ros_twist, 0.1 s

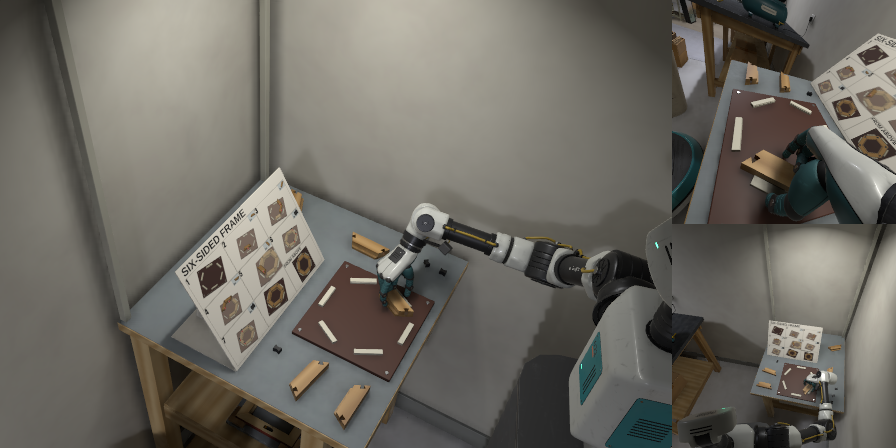R 419 -401 34, -16 17 -97, 72 69 1, 36, tips 15 11 124, 15 80 126, 6 43 70, -10 40 61, -22 40 55. Base. Camera 420 749 1390, 11 -71 -70, -97 -22 7

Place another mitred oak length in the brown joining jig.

twist: {linear: {x: 0.000, y: 0.000, z: 0.000}, angular: {x: 0.00, y: 0.00, z: 0.00}}
gripper: {position: 0.033}
thumb: {thumb_x: 0.000, thumb_y: 0.000, thumb_z: 0.000}
index: {index_x: 0.000, index_y: 0.000, index_z: 0.000}
middle: {middle_x: 0.000, middle_y: 0.000, middle_z: 0.000}
ring: {ring_x: 0.001, ring_y: -0.003, ring_z: 0.009}
little: {little_x: 0.001, little_y: -0.006, little_z: 0.015}
cmd_vel: {linear: {x: 0.000, y: 0.000}, angular: {z: 0.00}}
